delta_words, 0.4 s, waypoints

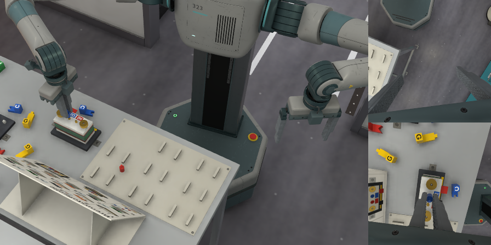R -357 1311 976, 0 100 0, 47 0 88, 14. L 365 1187 803, 0 100 0, 100 0 8, 128. Base. Camera 2279, 2 81 58, 100 -2 0

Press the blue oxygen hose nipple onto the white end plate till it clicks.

R right 1 down 3 tipaway 0 close 6 L right 1 B501500500
